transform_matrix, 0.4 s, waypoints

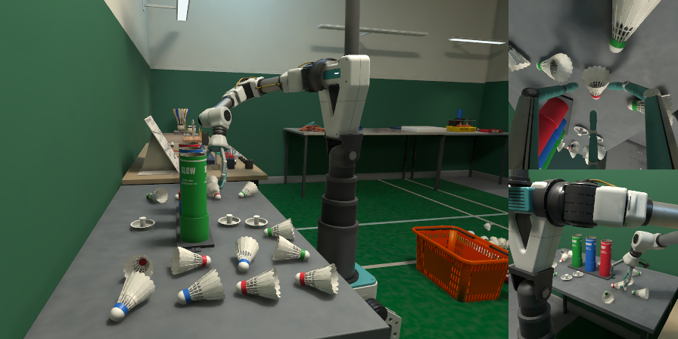R 485 -144 56, 16 41 -90, -96 28 -4, 69, tips 0 -41 199, 35 20 199, -35 20 199. Base. Camera 719 1105 374, -30 -93 -20, -95 30 2
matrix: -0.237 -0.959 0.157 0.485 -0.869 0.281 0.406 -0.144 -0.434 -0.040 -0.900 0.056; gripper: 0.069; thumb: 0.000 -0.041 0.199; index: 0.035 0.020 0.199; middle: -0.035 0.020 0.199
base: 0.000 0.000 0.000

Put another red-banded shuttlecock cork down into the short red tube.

matrix: -0.238 -0.959 0.157 0.484 -0.869 0.282 0.406 -0.144 -0.434 -0.040 -0.900 0.026; gripper: 0.071; thumb: 0.000 -0.042 0.199; index: 0.036 0.021 0.199; middle: -0.036 0.020 0.199
